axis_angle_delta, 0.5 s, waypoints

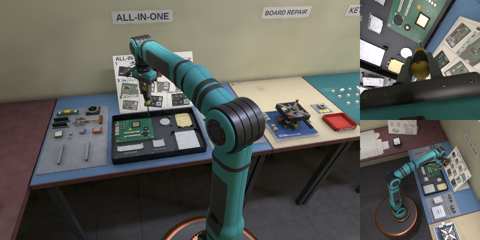R 611 289 179, 0 0 -100, 65 76 0, 31. Camera -293 213 786, 75 -8 -65, -7 -100 3

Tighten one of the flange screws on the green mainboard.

position: 0.7 0.3 -0.2; rotation: 0.00 0.00 -1.00 46.3; gripper: 2.1
